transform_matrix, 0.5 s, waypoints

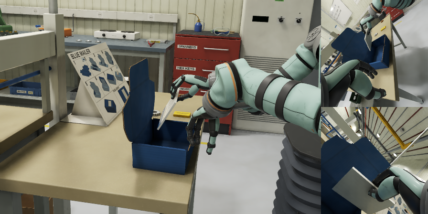R 536 -10 973, 64 -3 -77, 77 -2 64, 1, tips 10 32 103, 17 44 104, 3 46 105. L 430 270 941, 1 0 -100, -64 77 0, 40, tips 12 -13 105, 18 -66 105, 3 -66 105. Base. Camera 406 1022 1255, 16 -94 -29, -98 -18 4
right matrix: 0.036 0.766 0.642 0.536 0.999 -0.022 -0.030 -0.010 -0.009 0.643 -0.766 0.973; gripper: 0.001; thumb: 0.010 0.032 0.103; index: 0.017 0.044 0.104; middle: 0.003 0.046 0.105
left matrix: -0.771 -0.637 0.007 0.430 -0.637 0.771 0.000 0.270 -0.005 -0.004 -1.000 0.941; gripper: 0.040; thumb: 0.012 -0.013 0.105; index: 0.018 -0.066 0.105; middle: 0.003 -0.066 0.105
base: 0.000 0.000 0.000

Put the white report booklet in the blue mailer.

right matrix: 0.031 0.766 0.643 0.547 0.999 -0.021 -0.024 0.047 -0.005 0.643 -0.766 0.916; gripper: 0.000; thumb: 0.015 0.048 0.097; index: 0.016 0.032 0.099; middle: 0.004 0.039 0.102
left matrix: -0.771 -0.637 0.007 0.430 -0.637 0.771 -0.001 0.271 -0.005 -0.005 -1.000 0.941; index: 0.018 -0.065 0.106
